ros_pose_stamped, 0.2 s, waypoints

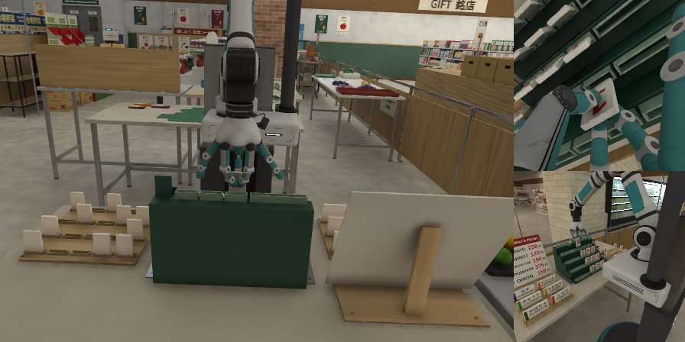R 579 36 218, 0 0 -100, 100 1 0, 6, tips 0 -11 146, 100 -32 140, 7 8 146, -7 9 146, -89 -29 145. Base. Camera 1388 75 531, -94 1 -34, -1 100 4
pose: {position: {x: 0.5787, y: 0.0363, z: 0.2179}, orientation: {x: -0.704, y: -0.710, z: 0.001, w: 0.001}}
gripper: {position: 0.0056}
thumb: {thumb_x: 0.0000, thumb_y: -0.0107, thumb_z: 0.1464}
index: {index_x: 0.0999, index_y: -0.0320, index_z: 0.1401}
middle: {middle_x: 0.0065, middle_y: 0.0085, middle_z: 0.1464}
ring: {ring_x: -0.0066, ring_y: 0.0088, ring_z: 0.1461}
little: {little_x: -0.0891, little_y: -0.0286, little_z: 0.1449}
base: {forward: 0.0000, left: 0.0000, turn_left: 0.000}

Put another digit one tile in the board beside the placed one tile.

pose: {position: {x: 0.5786, y: 0.0360, z: 0.2181}, orientation: {x: -0.704, y: -0.711, z: 0.000, w: 0.002}}
gripper: {position: 0.0000}
thumb: {thumb_x: 0.0000, thumb_y: -0.0011, thumb_z: 0.1411}
index: {index_x: 0.1002, index_y: -0.0320, index_z: 0.1401}
middle: {middle_x: 0.0023, middle_y: 0.0006, middle_z: 0.1414}
ring: {ring_x: -0.0024, ring_y: 0.0029, ring_z: 0.1422}
little: {little_x: -0.0892, little_y: -0.0285, little_z: 0.1449}
